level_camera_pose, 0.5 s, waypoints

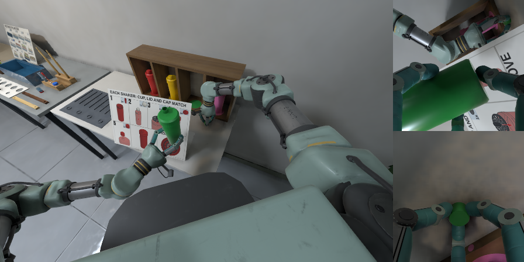R 65 620 549, 0 100 0, 8 0 100, 20, tips 0 -17 146, 16 9 145, -16 9 146. L -89 443 312, 60 1 80, 2 100 -2, 56, tips 0 32 145, 32 -18 146, -34 -21 146. Base. Head -15 52. Camera 1437, 0 79 61, 100 0 0
R516655387500600500508500600020t500500500i500500500m500500500 L478611328560501580502600498056t500500500i500500500m500500500 B500500500 E500500

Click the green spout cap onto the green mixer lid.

R522634386516599504512494599005t500519489i476486484m524486484 L478611328560501580502600498041t499488496i466506487m536515483
